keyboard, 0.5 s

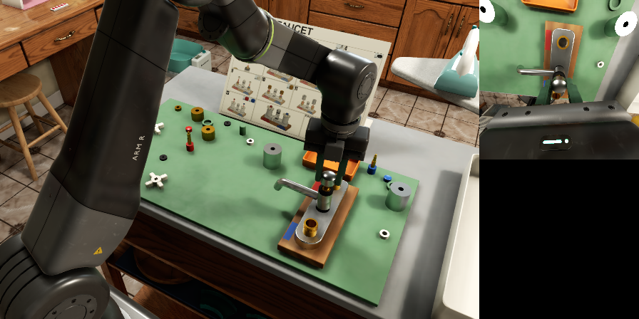R 178 568 593, 0 100 0, 96 0 -29, 29. Base. Camera 715, 0 66 75, 100 0 0

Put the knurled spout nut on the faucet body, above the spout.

> f8 x29
